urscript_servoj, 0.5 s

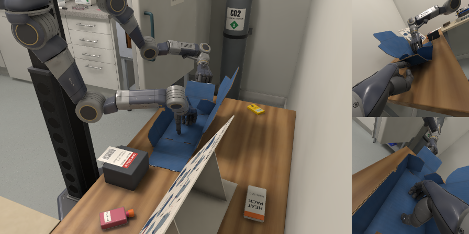R joints -19 28 -3 65 37 -80 -72, 457 57 817, 0 1 -100, -3 100 1, 55, tips 16 11 124, 22 83 125, 4 79 125, -12 81 122, -28 83 109. L joints 60 38 -30 42 76 -101 -100, 430 365 829, 2 -44 -90, -45 80 -40, 0, tips 33 -78 94, 35 -121 116, 5 -40 64, -9 -38 59, -21 -37 54. Torso joints 642. Base. Camera 792 -843 1507, -31 77 -56, 93 37 -1
servoj([-0.3302, 0.4933, -0.0606, 1.1260, 0.6440, -1.3967, -1.2613]) # right
rq_move(110) # right
set_thumb([0.016, 0.011, 0.124]) # right
set_index([0.022, 0.083, 0.125]) # right
set_middle([0.004, 0.079, 0.125]) # right
set_ring([-0.012, 0.081, 0.122]) # right
set_little([-0.028, 0.083, 0.109]) # right
servoj([1.0535, 0.6719, -0.5291, 0.7250, 1.3220, -1.7691, -1.7449]) # left
rq_move(255) # left
set_thumb([0.033, -0.078, 0.094]) # left
set_index([0.035, -0.121, 0.116]) # left
set_middle([0.005, -0.040, 0.064]) # left
set_ring([-0.009, -0.038, 0.059]) # left
set_little([-0.021, -0.037, 0.054]) # left
set_torso([0.642])
set_base([0.000, 0.000, 0.0000])

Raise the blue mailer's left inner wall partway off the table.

servoj([-0.3305, 0.4853, -0.0599, 1.0969, 0.6436, -1.3730, -1.2808]) # right
rq_move(150) # right
set_thumb([0.015, 0.020, 0.123]) # right
set_index([0.021, 0.079, 0.125]) # right
set_middle([0.004, 0.078, 0.125]) # right
set_little([-0.028, 0.084, 0.109]) # right
servoj([1.0351, 0.5753, -0.5949, 1.1630, 1.2800, -1.7940, -1.4952]) # left
set_thumb([0.034, -0.078, 0.095]) # left
set_index([0.032, -0.117, 0.118]) # left
set_middle([0.005, -0.040, 0.063]) # left
set_little([-0.022, -0.038, 0.054]) # left
set_torso([0.641])
